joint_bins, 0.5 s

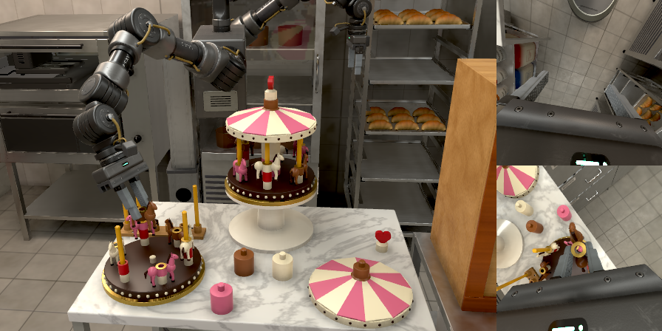R joints 49 139 -121 71 4 49 -83, -101 -848 240, 41 -24 -88, -51 -86 0, 25. L joints 131 -10 -115 70 -75 48 168, 527 -26 362, 0 0 -100, 0 100 0, 110. Torso joints 826. Base. Camera 137 -1786 755, 0 92 -40, 100 -1 -2

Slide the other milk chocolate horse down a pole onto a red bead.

146 143 104 132 128 119 122 53 128 127 127 126 128 129 127 255 128 128 128 128
